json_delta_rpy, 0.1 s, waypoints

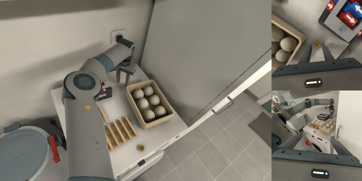R 362 -315 341, 23 87 -43, 85 -40 -34, 128. L 790 229 45, 0 0 -100, 40 91 0, 44. Base. Camera 241 261 701, 59 -14 -79, -4 -99 14

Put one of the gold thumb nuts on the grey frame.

{"right": {"position": {"x": 0.5, "y": 0.2, "z": 0.1}, "rotation": {"roll": -0.1, "pitch": -0.1, "yaw": 0.0}}, "left": {"position": {"x": 0.1, "y": 0.4, "z": -8.0}, "rotation": {"roll": 0.0, "pitch": -0.1, "yaw": 0.0}}, "base": {"forward": 0.1, "left": -0.1, "turn_left": 0.0}}
